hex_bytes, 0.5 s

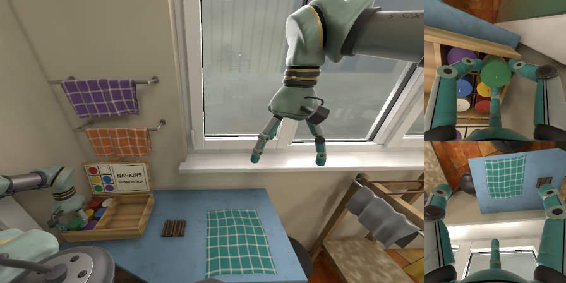R 171 183 302, 0 100 0, -83 0 56, 142, tips 0 -82 147, 71 41 147, -71 41 147. L -576 586 368, -9 99 -10, -66 -13 -74, 44, tips 0 31 146, 26 -15 145, -26 -15 146. Base. Head 34 28. Camera 660, 0 47 88, 100 0 0

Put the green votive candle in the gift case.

800800800800800800000800800800800800800800800800800800800800800800A7280086A81986F7A68287807BB827800800800800800
